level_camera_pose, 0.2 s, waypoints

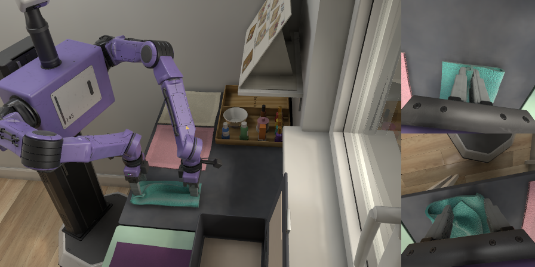R -294 1044 932, 0 100 0, 15 0 99, 60. L -93 1047 895, 0 100 0, -16 0 -99, 12. Base. Camera 1829, -5 66 75, 100 7 0
R427761483500600500515500599060 L477762474500600500484500401012 B500500500

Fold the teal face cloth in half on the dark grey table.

R426759485500600500515500599063 L477762478500600500484500401052
